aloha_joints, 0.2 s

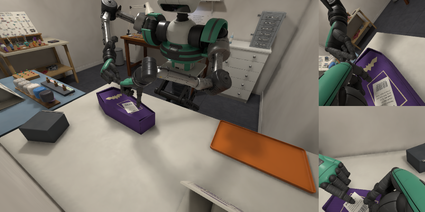R joints 140 51 -147 119 164 3 5, 522 -64 946, -4 79 -61, 100 4 -2, 0, tips 10 46 121, 21 48 125, 6 44 68, -10 41 61, -21 40 55. L joints 68 26 -44 80 93 -89 -65, 543 50 907, 7 -14 -99, 27 96 -12, 49, tips 15 -3 126, 15 -90 126, 6 -44 74, -10 -40 66, -21 -39 59. Torso joints 198. Base. Camera 917 463 1272, -66 -47 -59, -59 80 3
[1.193, 0.458, -0.762, 1.398, 1.621, -1.548, -1.143, 0.51, 0.015, -0.003, 0.126, 0.015, -0.090, 0.126, 0.006, -0.044, 0.074, -0.010, -0.040, 0.066, -0.021, -0.039, 0.059, 2.449, 0.892, -2.562, 2.071, 2.864, 0.050, 0.094, 0.00, 0.010, 0.046, 0.121, 0.021, 0.048, 0.125, 0.006, 0.044, 0.068, -0.010, 0.041, 0.061, -0.021, 0.040, 0.055, 0.198, 0.000, 0.000, 0.000]

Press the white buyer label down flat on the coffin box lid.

[1.181, 0.458, -0.765, 1.395, 1.614, -1.538, -1.155, 0.48, 0.015, -0.004, 0.123, 0.015, -0.087, 0.121, 0.006, -0.044, 0.074, -0.010, -0.040, 0.066, -0.021, -0.039, 0.059, 2.449, 0.892, -2.561, 2.071, 2.864, 0.050, 0.094, 0.00, 0.012, 0.045, 0.121, 0.021, 0.049, 0.125, 0.006, 0.044, 0.068, -0.010, 0.041, 0.061, -0.021, 0.040, 0.056, 0.198, 0.000, 0.000, 0.000]
